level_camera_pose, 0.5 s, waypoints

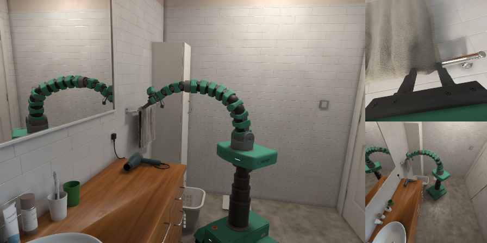R -299 279 1899, -77 62 16, -21 1 -98, 50. Camera 799, 1 20 98, 100 -3 0
R425570725423562516479501402050

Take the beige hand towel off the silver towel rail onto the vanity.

R425570725423562517479501402050
